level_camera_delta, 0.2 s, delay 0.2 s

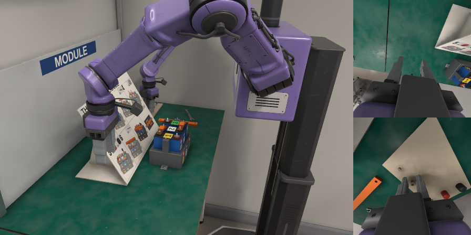R -124 604 1330, -1 100 0, -72 0 69, 23. L -177 422 640, 0 100 0, 18 0 98, 46. Base. Camera 1435, 1 44 90, 100 -3 0

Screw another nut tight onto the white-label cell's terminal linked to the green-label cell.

R500500500500500500485 L500500500 B500500500
